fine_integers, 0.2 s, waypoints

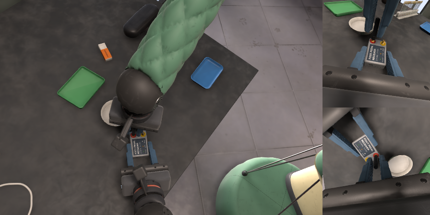R 709 -277 60, 1 0 -100, 93 -37 1, 17. L 698 -239 20, -7 -91 -41, -100 7 0, 44. Camera 785 -43 700, -22 -40 -89, -96 22 14
70874,-27697,5977,26008,17564,77,1694,69766,-23924,1973,14452,-15514,9371,4425

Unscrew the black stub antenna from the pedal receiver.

70833,-27701,5946,25834,17827,74,1694,69768,-23916,1960,14462,-15511,9362,3438
